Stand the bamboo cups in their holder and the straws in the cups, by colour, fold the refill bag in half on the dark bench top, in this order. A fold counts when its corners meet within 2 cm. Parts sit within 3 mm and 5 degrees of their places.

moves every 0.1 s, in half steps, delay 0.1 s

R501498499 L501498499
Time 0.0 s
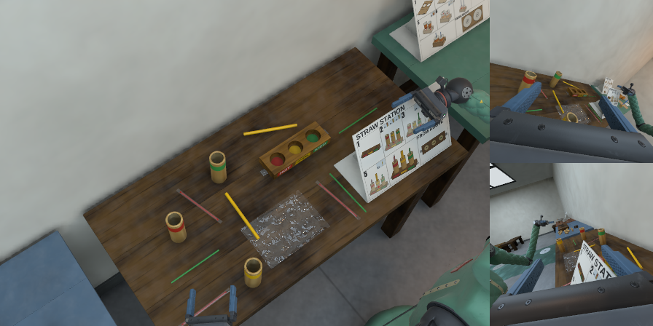C560 R632889513411507455456506589110e785950510 L479888373505507600594466497110e541982274

R501496499 L501494499
R503488500e496492501 L501488499e499490501
R504480499e496484501 L504480499e499482501
R503472497e496474501 L504472499e499474501
R503466497e496466501 L501464499e499466501
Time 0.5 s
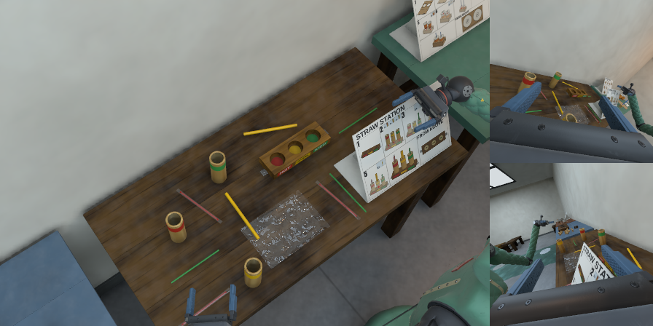C560 R632887513411507455455506589110e785948510 L480885373505507600594466497110e541980274

R501456499e494458503 L501456499e499456501
R501450499e494454506 L501450499e496452501
R503442500e494450509 L501442499e490448501
R503444500e494452509 L501444499e492450500
R501454499e496458504 L504452499e497456500
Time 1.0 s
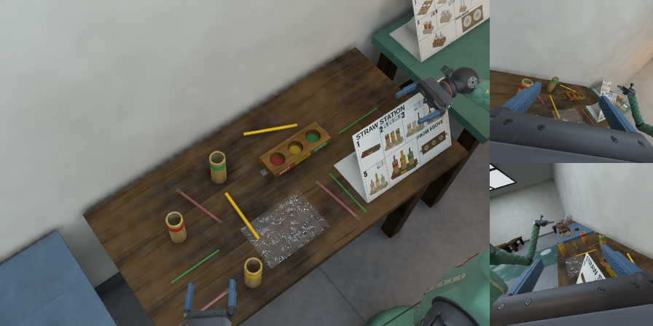C560 R632874513411507455455506589110e785937510 L479873373505507600594466497110e540969274

R503456497e496460501 L504456499e499458501
R504456499e496458501 L501454499e499456501
R504454499e494458503 L501454499e497456503
R501456499e494458503 L501456499e499456501
R501456499e494458503 L501456499e499458501
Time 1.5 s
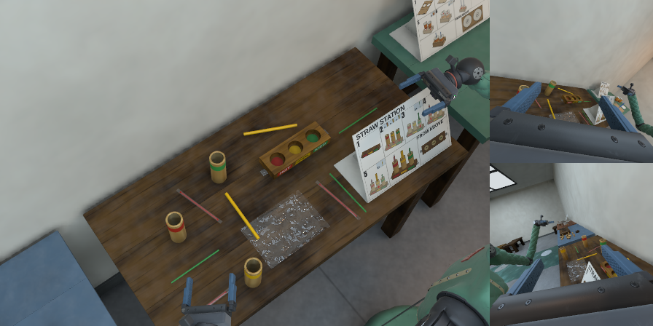C560 R632862513411507455455506589110e785925510 L480861373505507600594466497110e540957274

R501454499e496456504 L501452499e496454501
R504454499e496458504 L503454497e497456503
R503458497e494460503 L503458497e499460501
R501460499e494462503 L503460500e499460501
R501456499e493460504 L503454500e496456501
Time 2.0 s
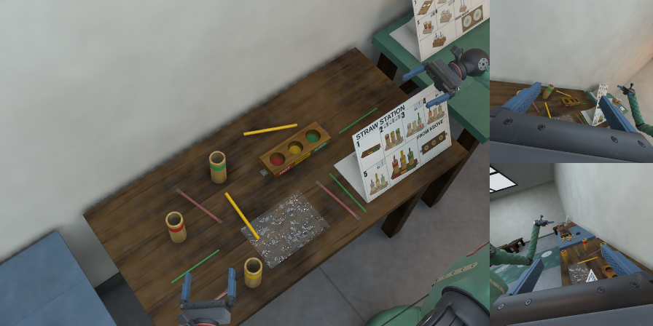C560 R632851513411507455455506589110e785914510 L479850373505507600594466497110e540946274

R504456499e494460503 L501456499e497458503
R504454499e496458504 L503454497e497456503
R503458497e494460503 L503458497e499458501
R501456499e494460503 L503456497e497456500
R501456499e494460503 L501456499e497458503
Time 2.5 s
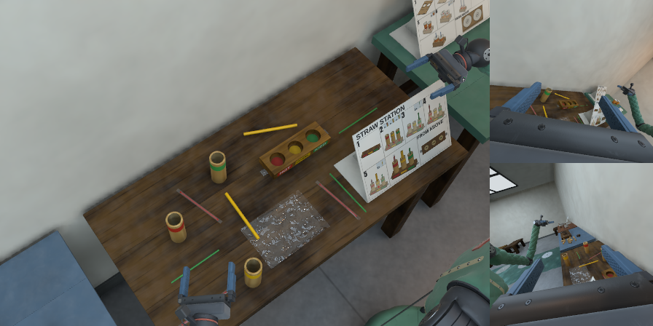C560 R632840513411507455455506589110e785903510 L480839373505507600594466497110e540935274

R503454500e494458503 L501454499e497456503
R504456499e494458503 L503456500e497456503
R504456499e496458504 L504454499e496456501
R503458497e496460504 L503458497e499458501
R501456499e493458504 L501456499e496456501
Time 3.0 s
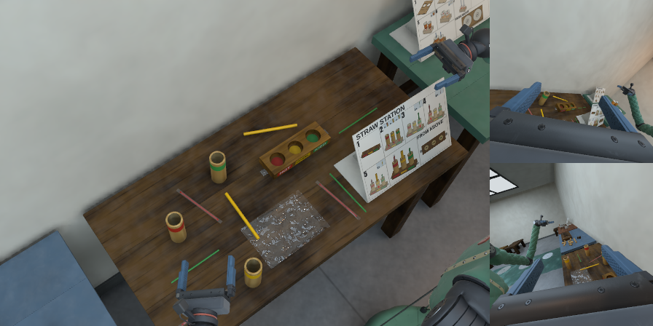C560 R632829513411507455455506589110e785891510 L480828373505507600594466497110e540924274

R501456499e494460503 L501456499e497456503
R504458499e496460501 L503458497e497458503
R504462499e496464501 L503462497e500462503
R503468497e496466499 L503466500e503464503
R503478497e494478500 L503478500e503474503
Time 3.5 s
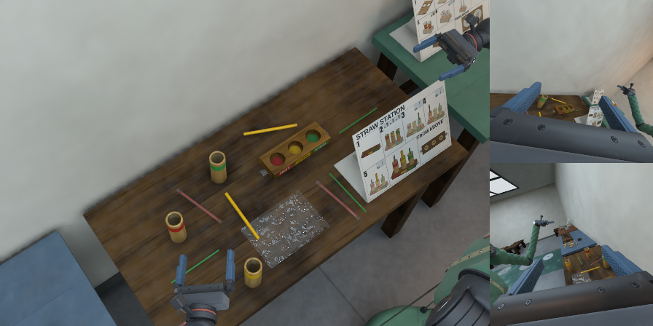C560 R632818513411507455456506589110e785881510 L479817373505507600594466497110e541913274

Re494488503 L503486497e500486503
R501496499
hold
hold
hold
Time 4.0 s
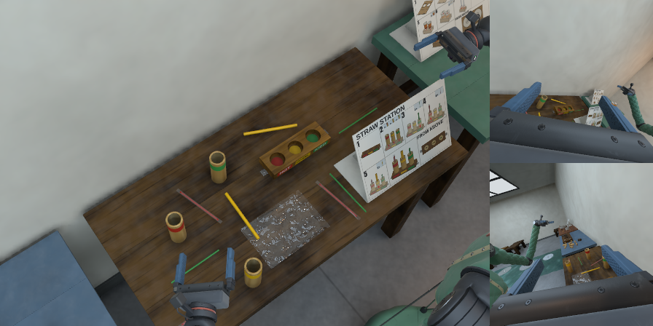C560 R632817513411507455455506589110e786877510 L479815373505507600594466497110e542910274

hold
B501502499
B504510497
B509521493
B514531488
B518540485
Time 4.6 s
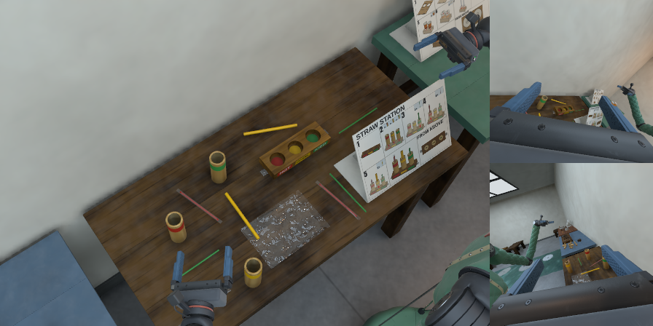C560 R631817513410506456456506590110e782877507 L477814374506507600594467497110e536910274

B521547484
B523553482
B523553481
B523552481
B521548483
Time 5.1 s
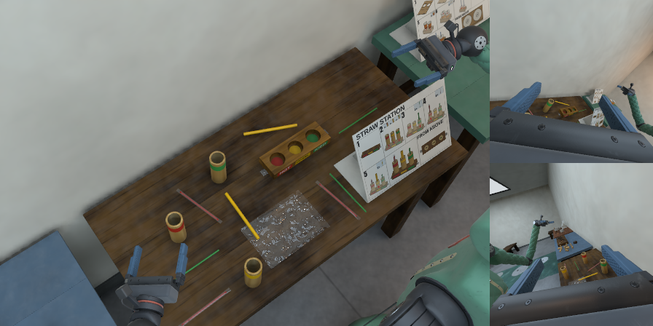C560 R613817506408507462462506592110e766877492 L450816378513507599594466491110e505910275

B518542485
B514532488
B509521493
hold
hold
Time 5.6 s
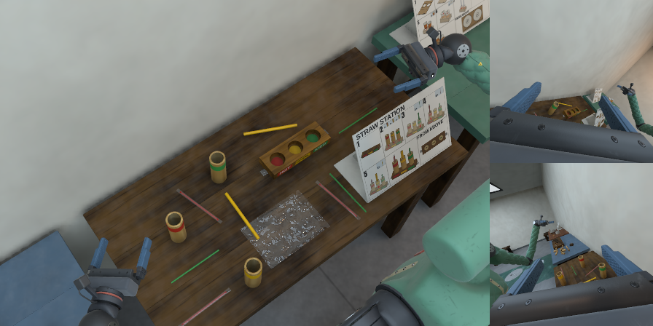C560 R599817502406507466467506594110e753878480 L431816382517507598593466486110e482910276

hold
hold
hold
hold
L497500498
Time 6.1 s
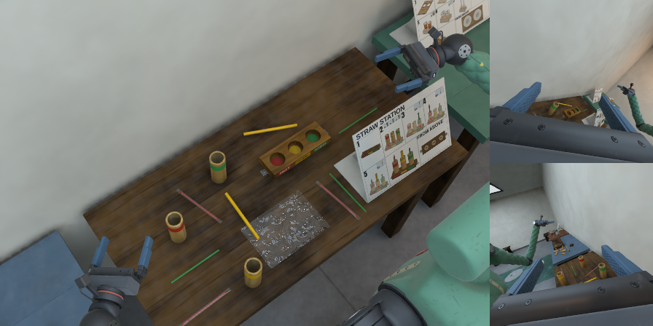C560 R601817503406507466467506594110e752877480 L432815382517507598593466486110e481910276

hold
hold
hold
R506498499
R496484492501500498472
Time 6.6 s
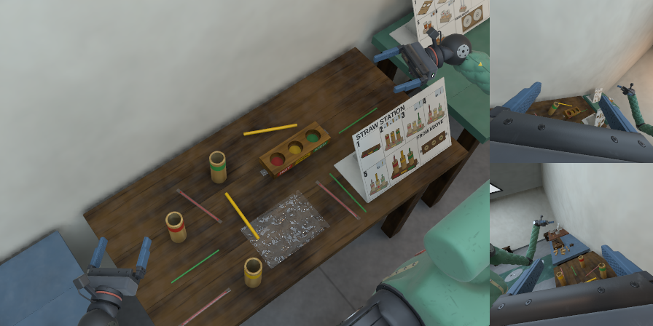C560 R600817502406507466467506594110e752877480 L432815382517507598593466486110e481910276

R482460478502502494500
R471442465502504491500
R468438460503504490500e487422553
R471436460503504490500e460458555
R469438458501504488500e431492560
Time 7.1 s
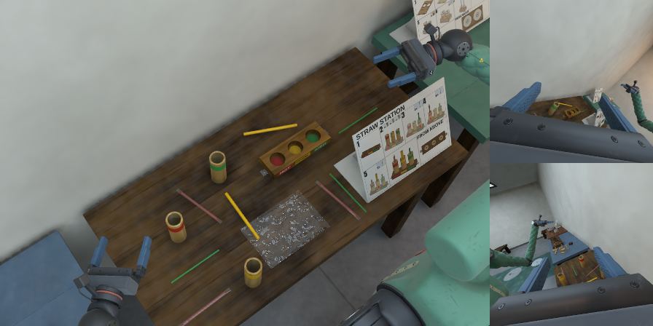C560 R595807497406513468469507595082e752863488 L432815382517507598593466486110e481910276

R465444457501504488500e410508564
R461448455501504488500e396510566
R460450451503506487500e382512568
R454454445504506485500e361510569
R451456436504506485500e333506568
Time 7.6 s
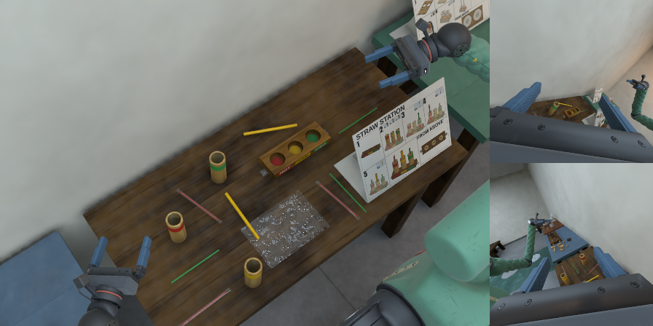C560 R584793485407525473474508596082e729863505 L432815382517507598593466486110e481910276

R444458432503506482500e317498566
R441468429503508480500e341466559
R439474428503508480500e368432550
R437480418504508478500
R432488412506508476500
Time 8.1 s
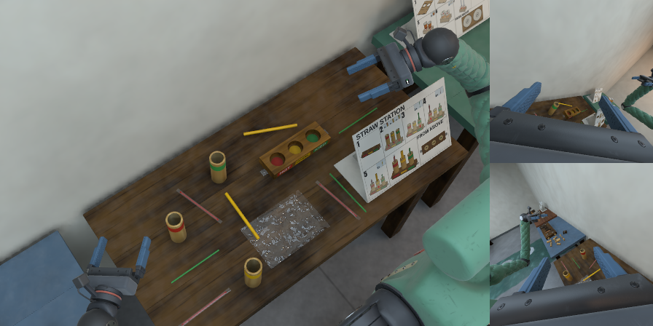C560 R568784468411541479482509598082e688855521 L431816382517507598593466486110e481910276

R425498407505508474500
R422508404505508474500
R421522403505510474500
R424534408505510474500
R430552411504508475500e379436480
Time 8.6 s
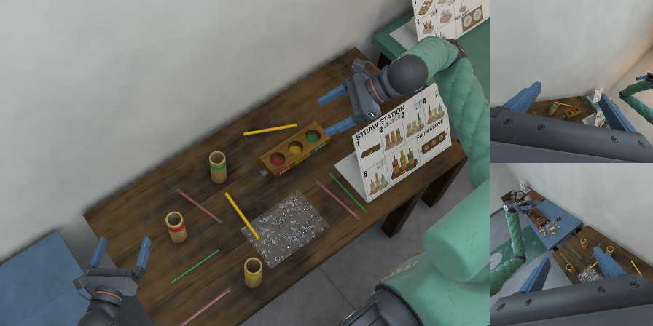C560 R547785443422562489492507599082e650828526 L431816382517507598593466486110e481910276

R438570419503506477500
R449588432503506480500
R456602443503506482500
R467614454503504487500
R474622465502504491500
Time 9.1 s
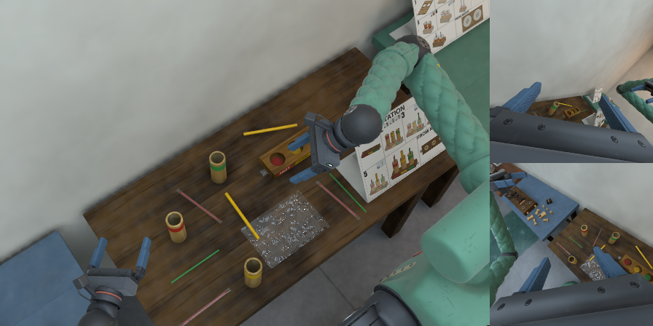C560 R530806422436577497500504600082e622820520 L431815382517507598593466486110e481910276

R481626473501502493500
R487628477499502494500
R490628480501502496500
R490628480501502496500
R488626480501502496500
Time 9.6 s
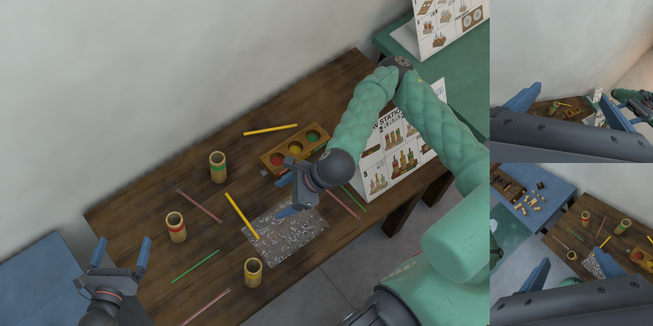C560 R523840415442581499503503600082e616839516 L431815382517507598593466486110e481910276

R488628480502502494500
R488628480502502494500e502572478
R488628480501502496500e506570479
R488624480501502496500
R487626480501502496500
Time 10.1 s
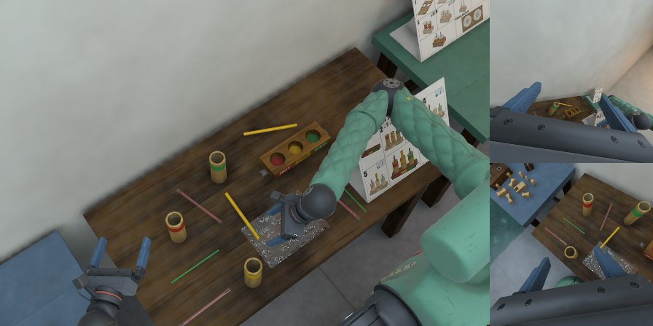C560 R519876410446584502505501600082e616859510 L431815382517507598593466486110e481909276

R488626480501500496500
R491616483501500496500e504560472
R492600484501502496500e500550474
R493588487501502496500e498542476
R495566491e499532482
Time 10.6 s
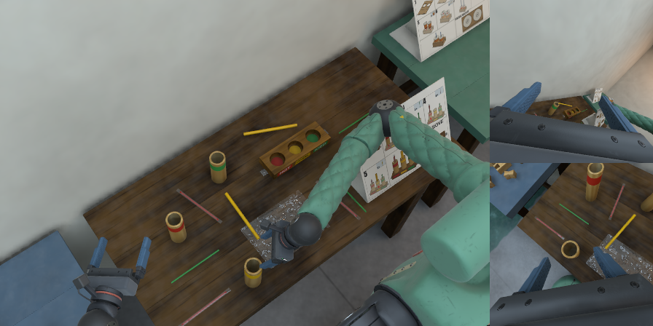C560 R515908405450587503506500600082e617877503 L431815382517507598593466486110e481909276

R498548493e498524483
R499526494500500500500e497514490
hold
hold
hold
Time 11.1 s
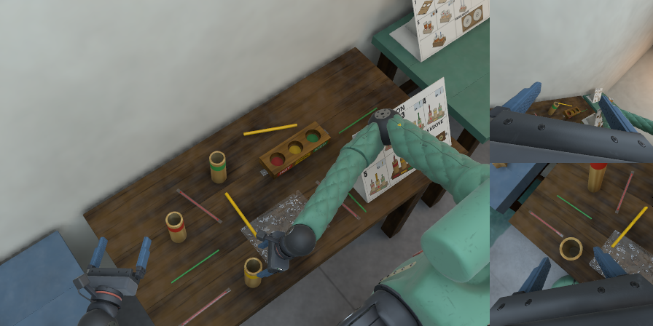C560 R514920403451587503507500600082e618882500 L431815382517507598593466486110e481909276

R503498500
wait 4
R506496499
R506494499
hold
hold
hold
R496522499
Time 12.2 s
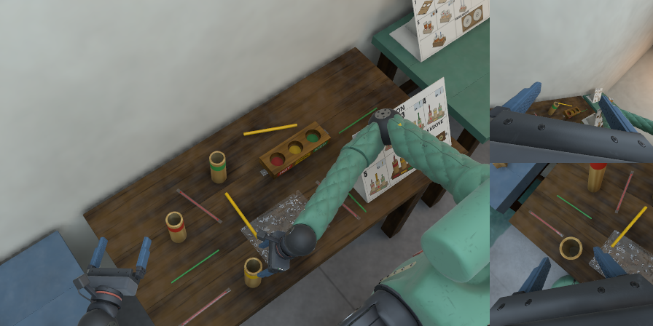C560 R514919403451587503507500600082e618882500 L431815382517507598593466486110e481909276

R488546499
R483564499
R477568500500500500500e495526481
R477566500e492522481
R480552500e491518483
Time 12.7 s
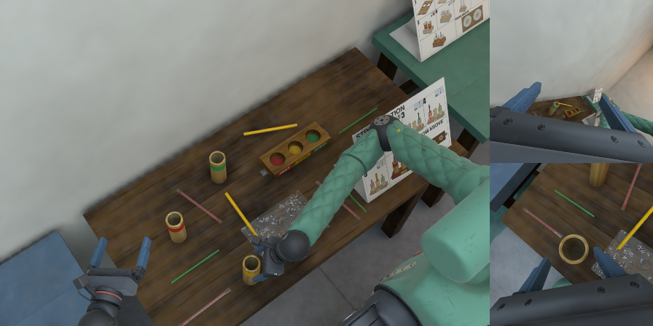C560 R510932403452587503507500600082e618888497 L431815382517507598593466486110e481909276

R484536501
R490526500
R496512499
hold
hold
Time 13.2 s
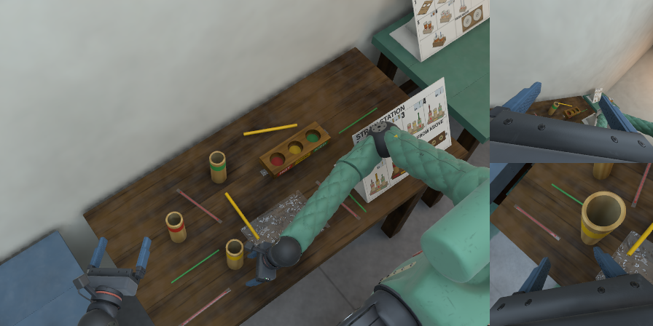C560 R505943404452588503507500600082e617891494 L431815382517507598593466486110e481909276

R503466500
R502432501500498500500
R499402504500492500500e476446524
R495386509500484500500e476428534
R493378519500472500500e484414543
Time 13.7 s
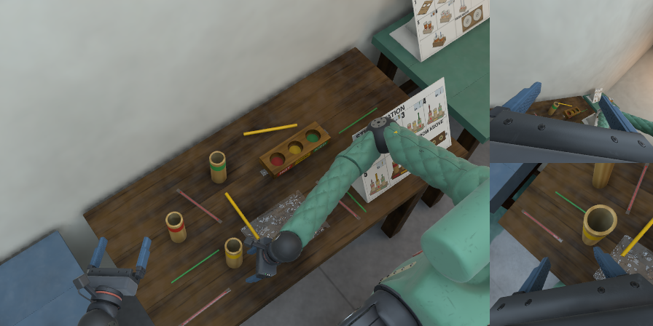C560 R505931404452587502504500600082e615886497 L431815382517507598593466486110e481909276

R490388525499462502500e497414543
R488422529499454502500e510422543
R487460533499448502500
R486484535499446502500
R487496536499448502500
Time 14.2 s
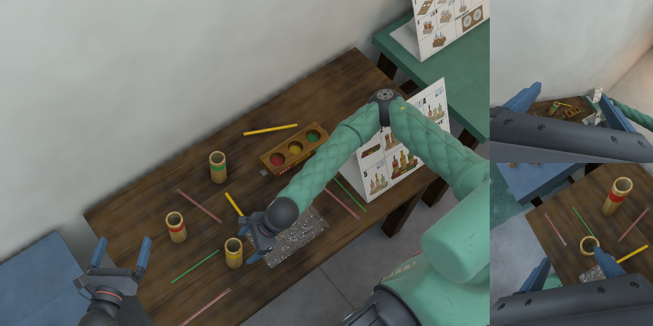C560 R502908411453587484468500595082e616864508 L432815382517507598593466486110e481910276

R490510533499450502500
R491524531499454502500
R493538525499460502500
R497546520500468500500
R499540514500476500500
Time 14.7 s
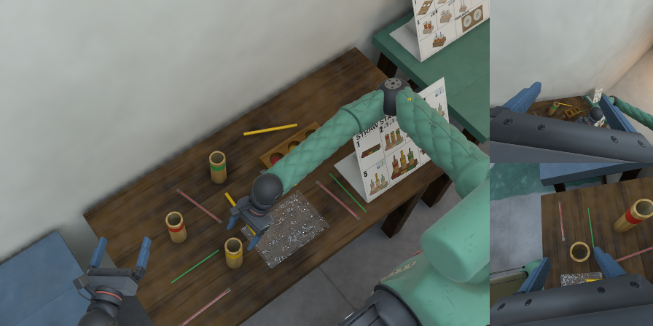C560 R498912419464586465431500572082e620859512 L431815382517507598593466486110e481910276

R499530512500484500500
R501516506500492500500
hold
hold
hold
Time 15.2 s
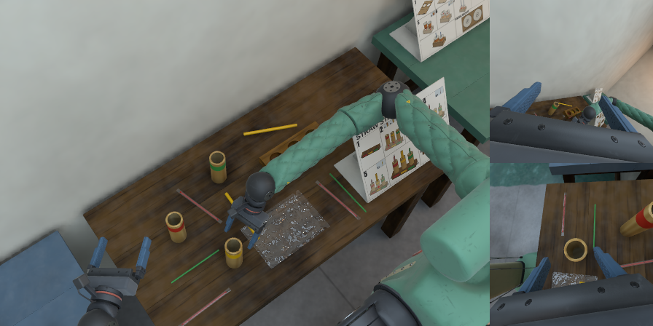C560 R497920422469586460422501562082e621861512 L431815382517507598593466486110e481910276

hold
R495516504
R488538506
R486560495e482530481
R487570485
R486568479
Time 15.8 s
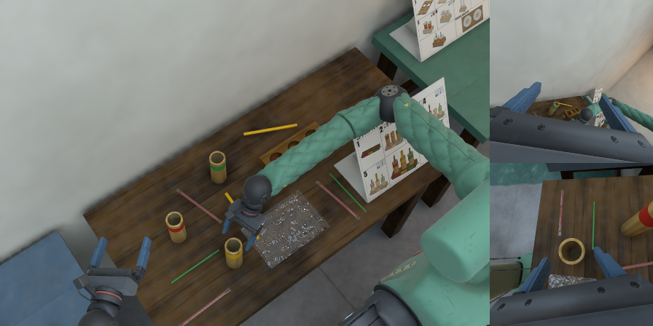C560 R495928422469586460422501562082e619865509 L431815382517507598593466486110e481910276

R487558477
R491540483500500503500
R494526488
R498512493
hold
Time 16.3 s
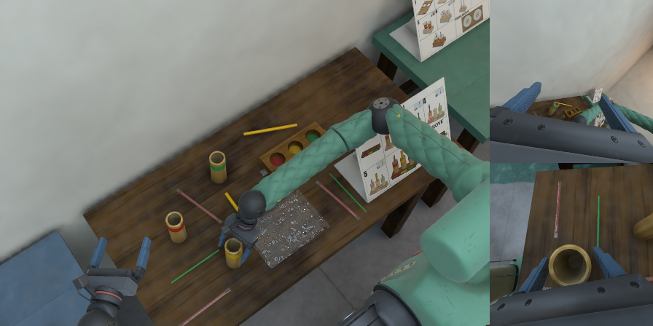C560 R491942418468586460422500562082e615873504 L431816382517507598593466486110e481910276

hold
R503496500
R503496500500500500463
hold
hold
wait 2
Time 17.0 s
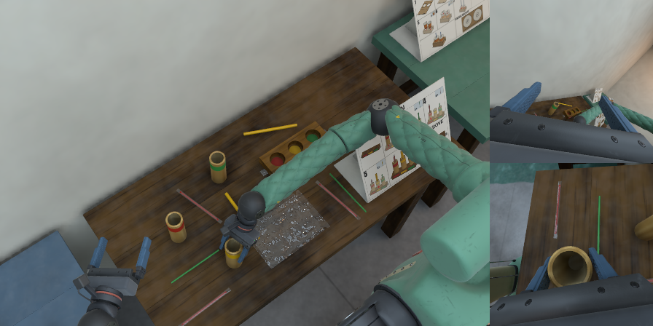C560 R491942417468586460422500562055e615873504 L431815382517507598593466486110e481910276

hold
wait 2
R503474500
R505448504500502500500
R514426521500506500500
R528422542500510500500
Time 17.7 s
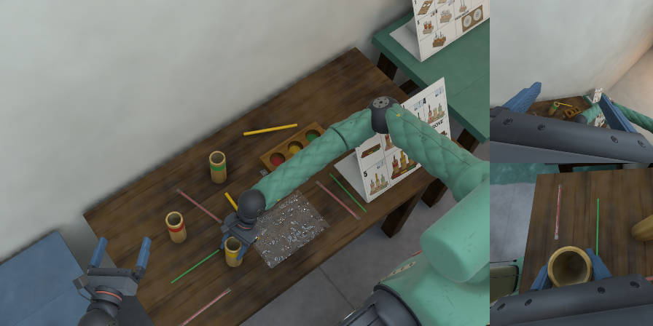C560 R491937418468586461422500563055e615871505 L431816382517507598593466486110e481910276

R540442569500518500500
R550472589500522500500e571478535
R556490601500526500500e583484534
R554496603500526500500e585490528
R553498599500526500500e582494521
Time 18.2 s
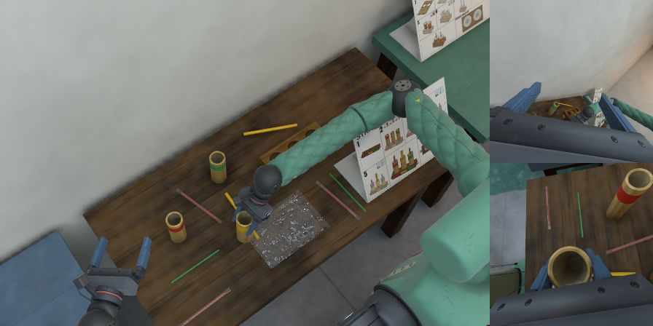C560 R501926437462586467434500575055e633863515 L432815382517507598593466486110e481910276

R552498599500526500500e582492518
R554498600500526500500e581490517
R556498601500526500500
R556496601500526500500
R556496601502526501500
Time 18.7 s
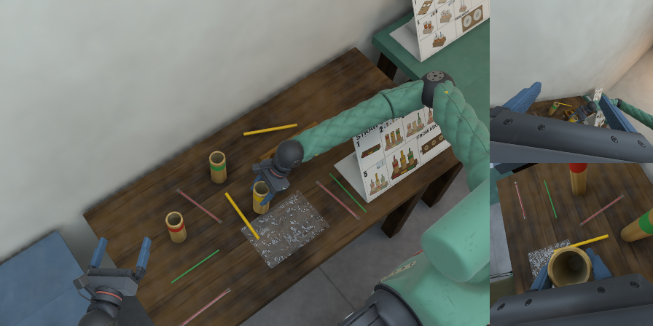C560 R514926464455586476454500589055e657860521 L431816382517507598593466486110e481910276

R556498604502526501500
R557498602500526500500e566484503
R557498602500526500500e560482501
R557496602501526498500e561484499
R557498600500526500500e556490496
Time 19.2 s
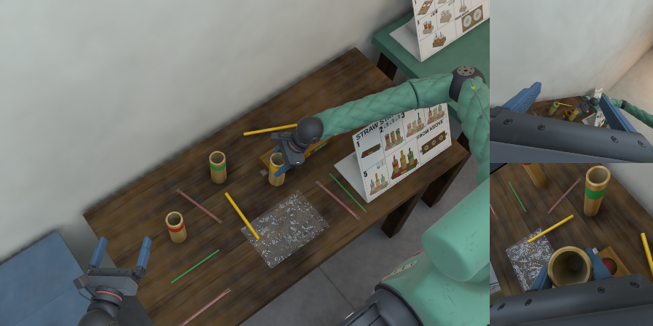C560 R529926492450586488476500597055e678856522 L432815382517507598593466486110e481910276

R556496601500526500500e552492495
R555496598500526500500e546490496
R554498597502524501500e539490495
R546504578502520501500e529496495
R536512561500516500500e516502495
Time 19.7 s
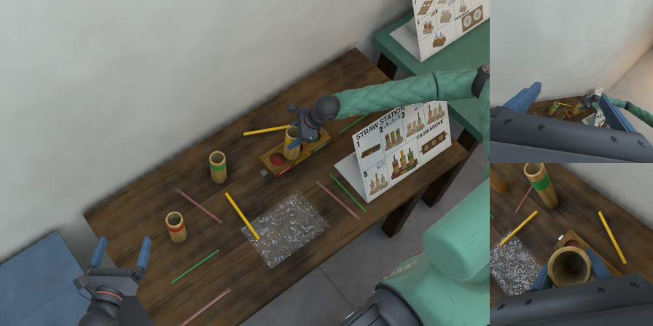C560 R543926519449586500500500600055e695853520 L432815382517507598593466486110e481910276

R521522534501510498500e502510497
R509524515e491514498
R503518502e487512500
hold
hold
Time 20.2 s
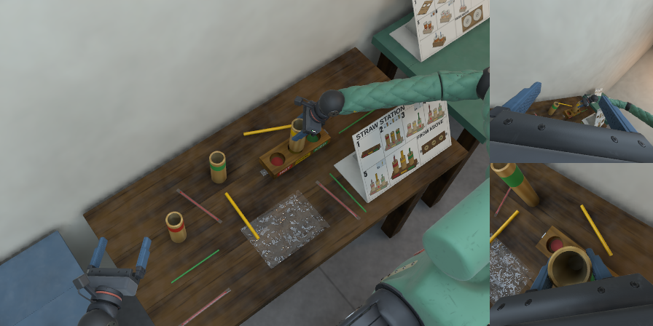C560 R547932528450586504508499600055e698854519 L431816382517507598593466486110e481910276

hold
hold
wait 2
R500502497499500502500
R498508496
R500510497
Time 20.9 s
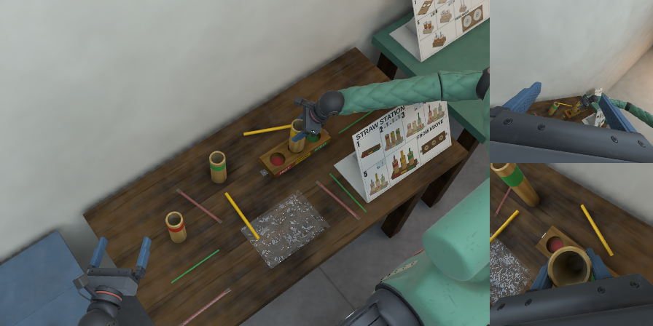C560 R547932527450586504508500600055e698854519 L431815382517507598593466486110e481910276

R501508498
R501504498
hold
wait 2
R503508500
R503518500
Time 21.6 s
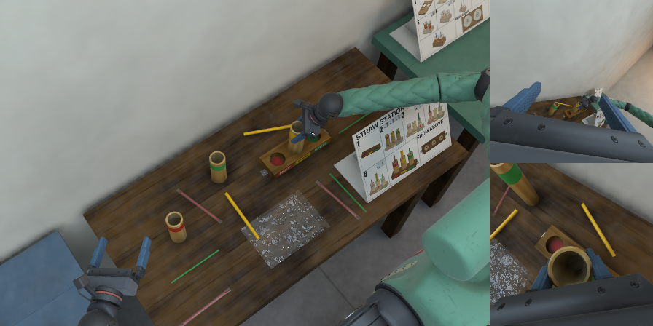C560 R546934527449586504508500600055e697856519 L431815382517507598593466486110e481910276

R503522500
R503518500
R504510498
hold
hold
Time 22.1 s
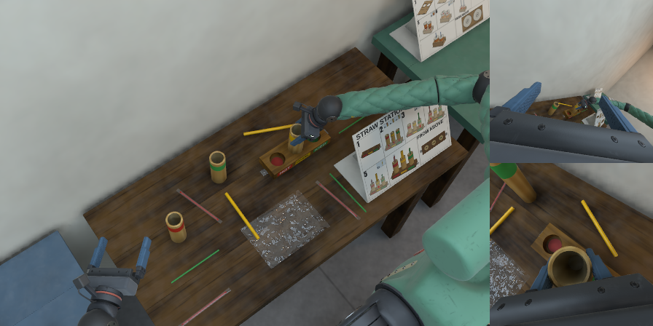C560 R546939527449586504508500600055e697858519 L431815382517507598593466486110e481910276

hold
R503502500500500500517
hold
hold
hold
hold
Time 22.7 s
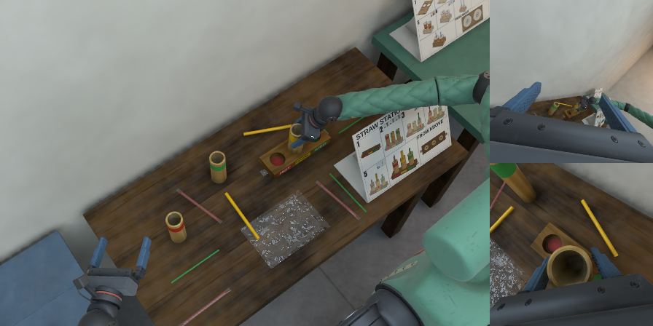C560 R546940527449586504508500600072e696858518 L431816382517507598593466486110e481910276

hold
R515470497
R526442495
R532412497e529458505
R528402494e524456506
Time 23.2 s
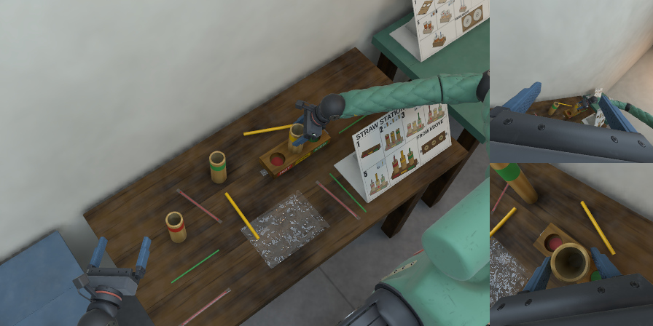C560 R549934527449586504508500600072e700855518 L431816382517507598593466486110e481910276

R482418484499494502500e483472512
R434448471499488502500e433494519
R397480463499484502500e396512520
R385496462500484503500e384520516
R384504461499484504500e380524511
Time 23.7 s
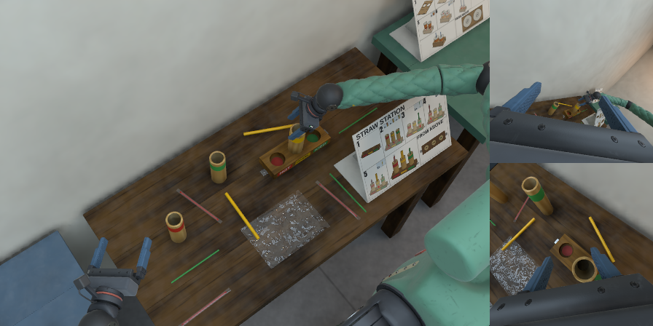C560 R539917522448585500500500600072e692850522 L432815382517507598593466486110e481910276

R385502459499484504500
R389502460499484504500
R389502460499484504500
R393504462500484503500
R401502464500486503500e390514486
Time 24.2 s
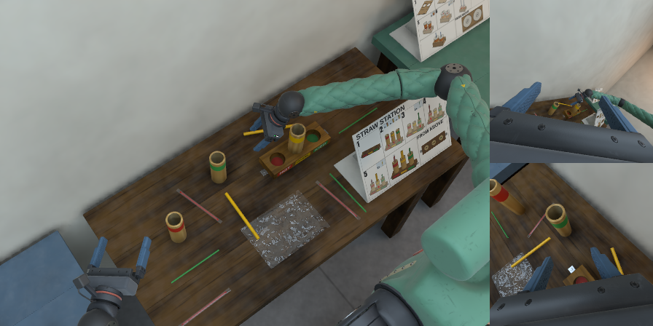C560 R508919511446584491485501599072e663855522 L432815382517507598593466486110e481910276

R422502473500490503500e410510486
R439500478500492503500e425510485
R455498483500494503500
R469494488500494503500
R486498495
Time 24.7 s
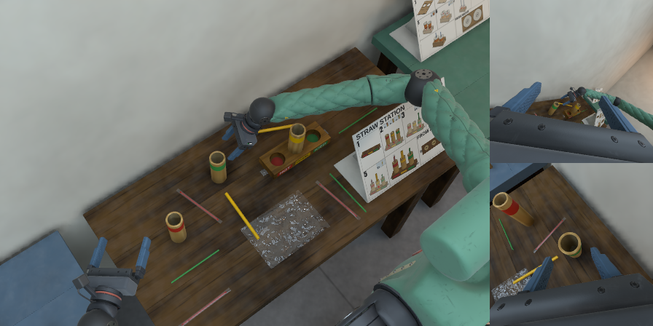C560 R487920504446583486476501597072e643857519 L431816382517507598593466486110e481910276

hold
hold
hold
hold
R495520496500500500510
R486544492
